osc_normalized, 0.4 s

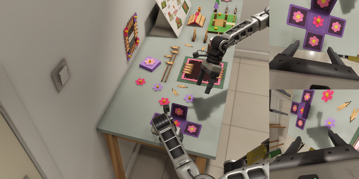R 342 -255 113, 26 46 -85, 38 -86 -35, 93. L 469 -8 42, -8 -40 -91, -98 19 0, 96. Base. Camera 381 715 1056, 20 -68 -70, -97 -21 -8

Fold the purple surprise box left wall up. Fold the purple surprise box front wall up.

[-0.024, 0.291, -0.071, 0.141, 0.190, -0.157, -0.69, 0.000, 0.000, 0.000, 0.000, 0.000, 0.000, -0.75, 0.000, 0.000, 0.000]
